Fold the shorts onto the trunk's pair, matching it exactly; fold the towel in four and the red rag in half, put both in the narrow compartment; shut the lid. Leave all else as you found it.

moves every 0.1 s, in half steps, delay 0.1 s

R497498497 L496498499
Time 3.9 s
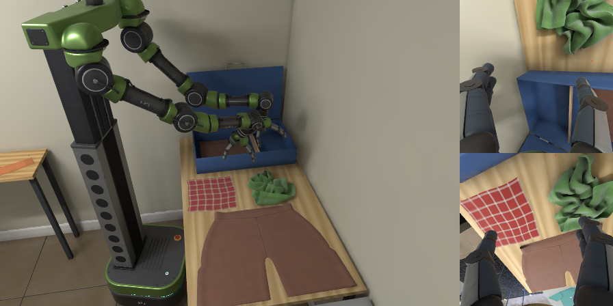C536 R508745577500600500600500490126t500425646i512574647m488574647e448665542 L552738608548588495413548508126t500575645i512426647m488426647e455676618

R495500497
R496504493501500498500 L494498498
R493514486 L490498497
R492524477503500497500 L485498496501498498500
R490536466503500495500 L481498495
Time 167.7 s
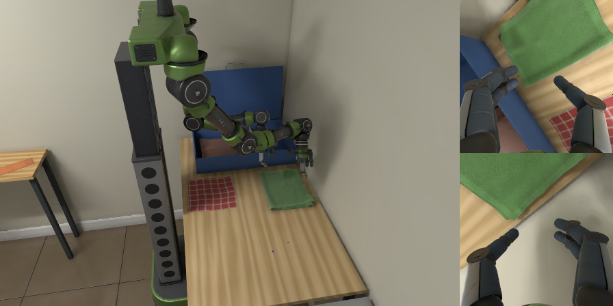C536 R594755567531595504535484592057t500462645i512536647m488537647e511688534 L546754586531595505459519411057t500538645i512463646m488463647e451707610

R495486528492466514500 L496488470488460513500
R494488530492464516500 L499488471490458514500
R496484532492462516500 L500486469490458514500
R493486533492462516500 L500486467490458514500
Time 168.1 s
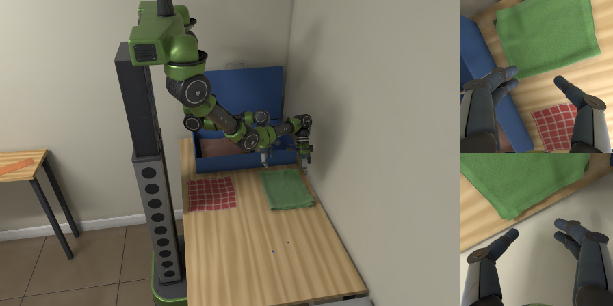C536 R593753571524597505520490598057t500462645i512536647m488537647e513685537 L546753582524597505476511404057t500538645i512463646m488463647e452707610

R494486531490462516500 L502486469488458513500
R494488530490464516500 L502488469488460513500
R495488528492468514500 L501490473490462514500
R494490523493472513500 L500490475493468513500
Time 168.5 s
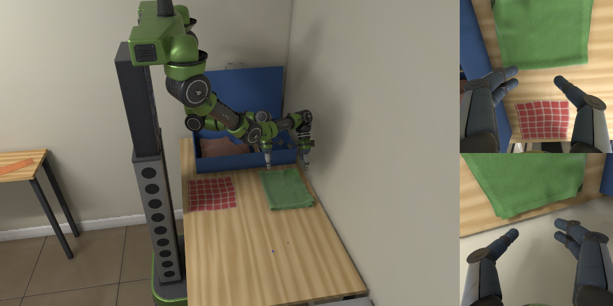C536 R592751576514599504500496600057t500462645i512536647m488537647e516680542 L546751577515599504498504400057t500538645i512463646m488463647e454707609

R495490519496478509500 L501492480494474509500
R496492514496482507500 L500492484495480505500
R498494508 L499494489497488503500
R497496503
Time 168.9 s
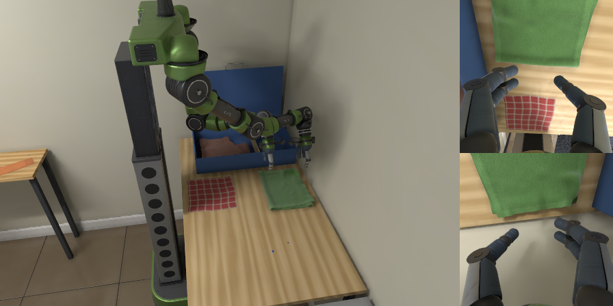C536 R592750580507600501486499599057t500462645i512536647m488537647e518677545 L546750574509600502514501401057t500538645i512463646m488463647e455706609

hold
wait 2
L498500499
R498506499e505502503 L498506499e502508499
R498518499e505514503 L498520499e502520499
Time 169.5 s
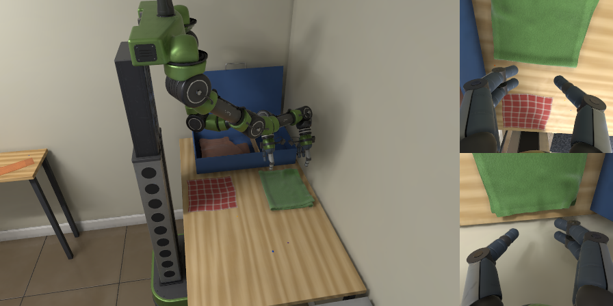C536 R592750581506600501484500599057t500462645i512536647m488537647e518676546 L546750573508600502516500401057t500538645i512463646m488463647e455706609

R498534499e503530503 L499536498e502536499
R499550498e505542503 L499552498e502548501
R499564498e507546504 L499564498e502554501
R499564498e505548503 L498564499e502556501
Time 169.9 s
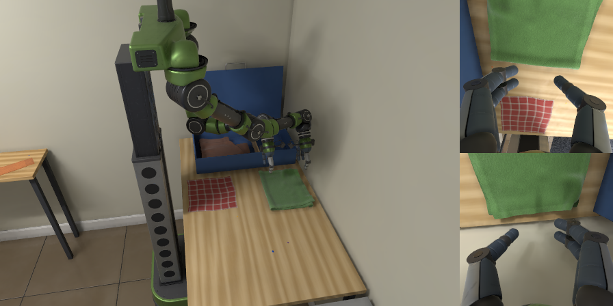C536 R592756581506600501484500599057t500462645i512536647m488537647e518680546 L546756573508600502516500401057t500538645i512463646m488463647e455711609

R497560497e505550503 L498560499e502556501
R496554499e503550503 L498556499e502556501
R496554499e503550503 L498554499e502556501
R496554499e503550503 L498554499e502556501
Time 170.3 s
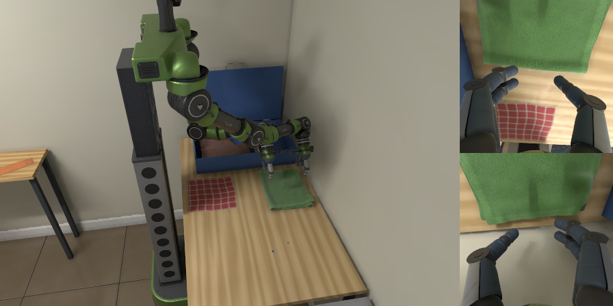C536 R592766581506600501484500599057t500462645i512536647m488537647e519688546 L546766573508600502516500401057t500538645i512463646m488463647e455719609

R499554498e503550503 L498554499e502556499
R499552498e504552501 L499552498e502556499
R499552498e504552501 L499552498e502556499
R499552498e504552501 L499552498e502556499
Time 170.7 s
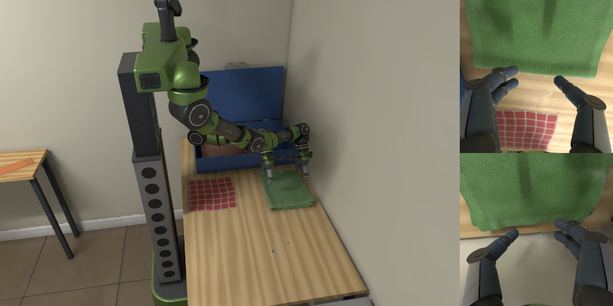C536 R592776581506600501484500599057t500462645i512536647m488537647e519699546 L546775573508600502516500401057t500538645i512463646m488463647e455730609

R496552499e503552503 L498554499e502556499
R496548499e502554501 L498550499e502556499
R498536499e500554500 L498538499e504552499
Re500536500
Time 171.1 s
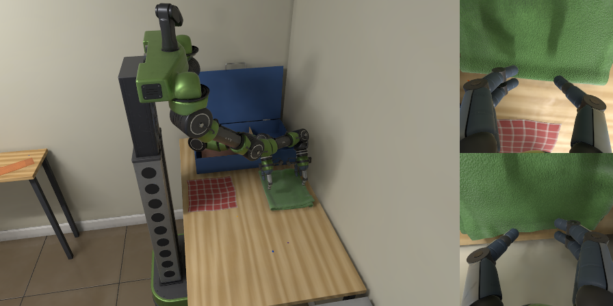C536 R592784581506600501484500599057t500462645i512536647m488537647e519708546 L546784573508600502516500401057t500538645i512463646m488463647e455739609

R499508498
hold
hold
R497508497 L498510499
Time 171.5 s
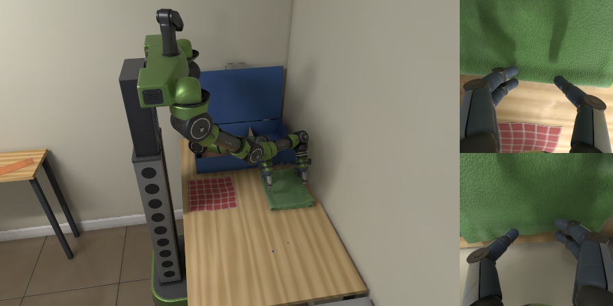C536 R592785581506600501484500599057t500462645i512536647m488537647e518711546 L546784573508600502516500401057t500538645i512463646m488463647e455741609

R495514497 L499516502
R495522497500498500500 L499526504500498500500
R495526497 L498528506
R495526497 L497528503
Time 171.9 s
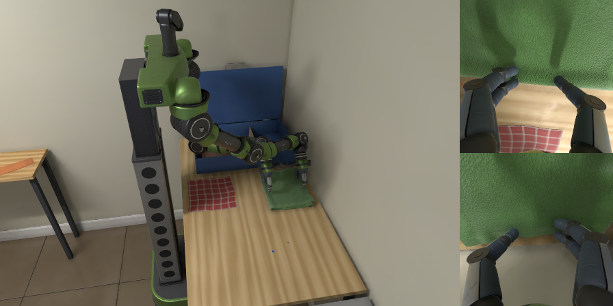C536 R591787580506600501483500599057t500462645i512536647m488537647e518711546 L546787573508600502517500401057t500538645i512463646m488463647e455741609

R497520497 L498522501
R497516497 L498516499
L498512499
R497508497i500501500
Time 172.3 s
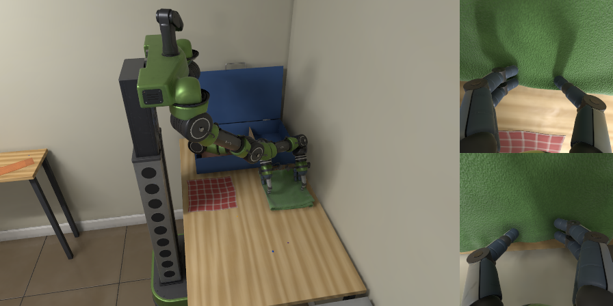C536 R591790580506600501483500599057t500462645i512536647m488537647e519710546 L546791574508600502517500401057t500538645i512463646m488463646e455741609

hold
hold
Rt500499500 Lt500501500
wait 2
Lm500499501
Ri500502501m500501500
L498504499
R497506497t500501500i500500501m500499500 L498506499t500499500i500502500m500501500
Rt500504500i500497500m500497500 L498508499t500496500i500503500m500503500
Rt500508499i500494499m500494499 Lt500492499i500506499m500506499
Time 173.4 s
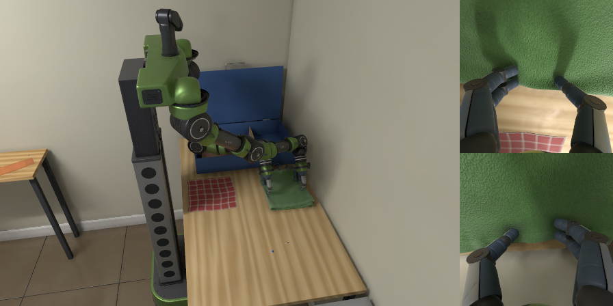C536 R591791580506600501483500599057t500463645i512536647m488537646e519709546 L546791574508600502517501401057t500538645i512464646m488464646e455741609

Rt500510498i500492499m500492499 Lt500489498i500508499m500509499
Rt500507499 Lt500492499
hold
Rt500501500i500498500m500498500 Lt500499500i500502500m500502500
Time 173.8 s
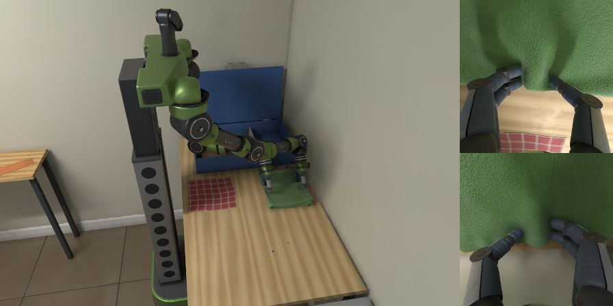C536 R591791580506600501483500599043t500471644i512531646m488530646e520709546 L546791574508600502517501401041t500529644i512470646m488470645e455741609

Rt500498501i500501501m500501501 Lt500503501i500499501m500499501
Rt500495501i500502501m500503501 Lt500505501i500497501m500497501
Ri500503501m500503501 Lt500506501i500497501m500496501
Rt500495501m500503501 Lt500506501i500496500
Rt500498501i500502501m500501501 Lt500503502i500498501m500498502
Rt500499501i500500501 Lt500502501m500497502
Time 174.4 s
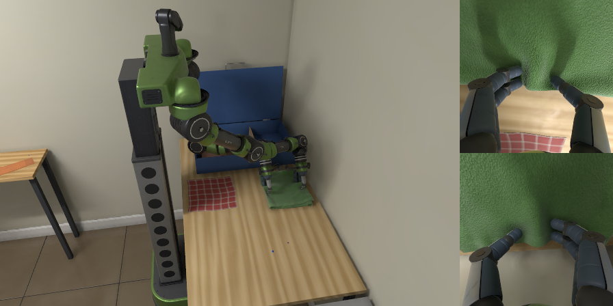C536 R591791580506600501483500599046t500468645i512531646m488531646e520709546 L546791574508600502517500401046t500532645i512469646m488470645e455741609

Rt500501500m500499500 Lt500497500i500502500m500501501
Rt500505499i500496499m500496499 Lt500493498i500506499m500504499
Rt500506499i500495499m500495499 Lm500504499
Rt500510498i500492499m500492499 Lt500490498i500508499m500507499
Rt500513497i500490498m500490498 Lt500491498i500508499m500508499
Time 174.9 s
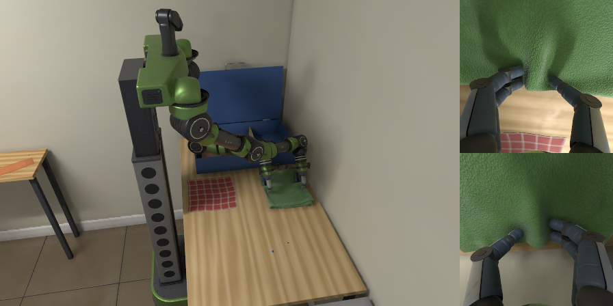C536 R591791580506600501483500599040t500471644i512528645m488528646e520709546 L546791574508600502517500401038t500527644i512473646m488472645e455742609

Rt500514496i500488498m500488497 Lt500489498i500509499m500510499
Rt500510498m500491498 Li500508498
Rt500505500i500494500m500494500 Li500505499
Rt500502501i500497501m500497501 L499502498t500499501i500503500m500503501
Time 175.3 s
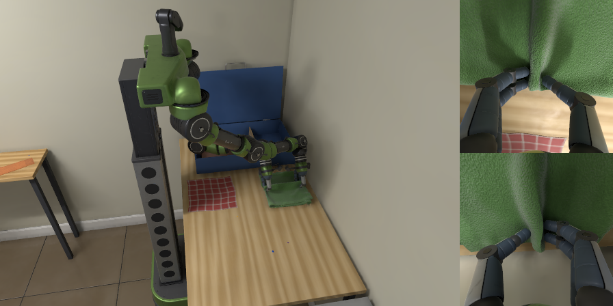C536 R591791580506600501483500599019t500483642i512519644m488518644e520709546 L546792574508600502517501401019t500517642i512481644m488480644e455742609

Rt500501501i500498501m500498501 Lt500501501i500501501m500501501
Lm500501501
Rm500498500 Lt500498500i500503500m500503500
Rt500502500i500498500
Rt500506498i500494499m500494499 Lt500493498i500507498m500507498
Rt500509497i500492498m500492498 Lt500489496i500509497m500510497
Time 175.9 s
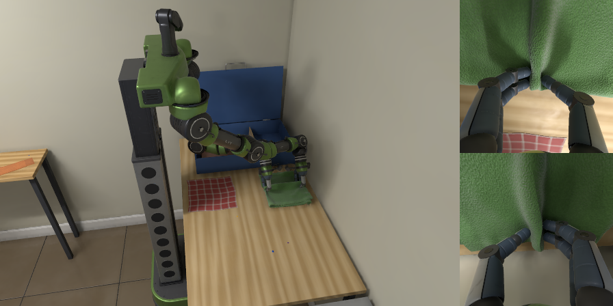C536 R591791580506600501483500599019t500482644i512518645m488518645e520709547 L546792574508600502517501401017t500516643i512483645m488482645e455741609

Rt500516493i500486496m500486495 Lt500486494i500512496m500513496
Rt500518492i500486495m500485495 Lt500487494i500512496m500512496
Rt500520491i500485495m500485494 Lt500486494i500513496m500513496
Ri500486495m500485494 Lt500485493i500513495m500514495
Ri500486495 Lt500484493i500514495m500515495
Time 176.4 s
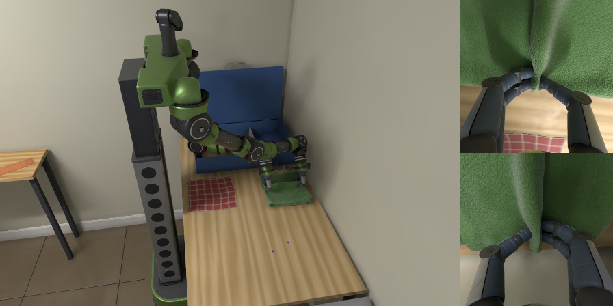C536 R591791580506600501483500599010t500486642i512513644m488513644e519709546 L546792574508600502517500401005t500510641i512489644m488487644e455742609

Rt500519491 Li500514494
Ri500486495 Lt500484492m500515494
Lt500483492i500515494m500516494
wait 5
R497502497 L498500499
R497494497e505484503 L498494499e500492500
R497482497e505470503 L498480499m500516493e500478500
R497464497e505454503 L499464498i500515493m500516493e500460500
R499446498e503444503 L499446498498500499500t500483491e502448501
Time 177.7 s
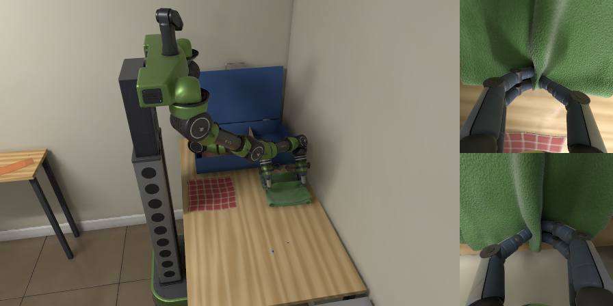C536 R591790580506600501483500599010t500486642i512513644m488513644e520708546 L546791574508600502517500401004t500510642i512489645m488488645e455740609

R498428499e500442500 L497430497e502442501
R496426499e500440500 L496428499e502440501
R497428497e500440500 L498430499e504440499
R497436497e501436502 L498436499e504440499
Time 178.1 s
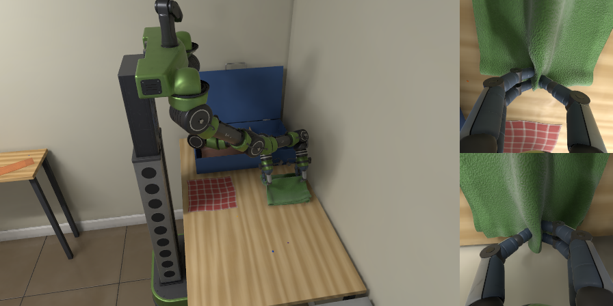C536 R591781580506600501483500599010t500486642i512513644m488513644e519700546 L546781574508600501517500401004t500510642i512489645m488488645e454732609

R499438498e503434503 L498440499e504440499
R499438498e503434503 L498438499e504440499
R499438498e503434503 L498438499e504440499
R497440497e505434503 L498440499e504440499
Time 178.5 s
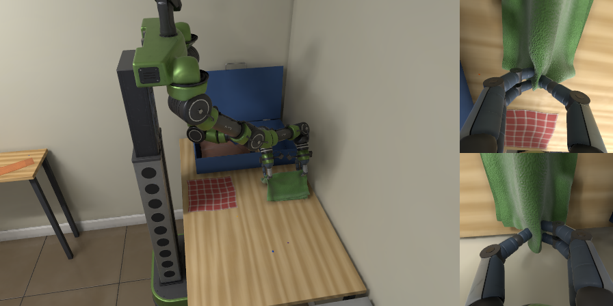C536 R591771580506600501483500599010t500486642i512513644m488513644e519691546 L546771574508600501517500401004t500510642i512489645m488488645e454722609

R497438497e503434503 L498438499e504440499
R496438499e505434503 L498440499e504440499
R498436499e505434503 L499438498e504440499
R496440499498500499500e505434503 L499442498e504440499
